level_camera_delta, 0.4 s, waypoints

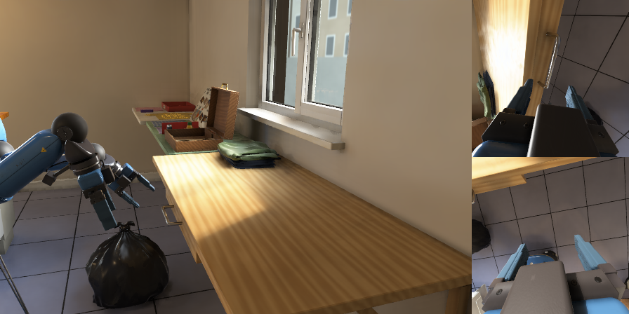R -300 363 835, 29 95 10, 33 0 -94, 94. L -316 462 1231, 65 72 23, -67 69 -28, 68. Base. Camera 1264, 0 25 97, 100 -2 0

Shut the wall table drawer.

R500500500 L457447514492493502521 B500500500
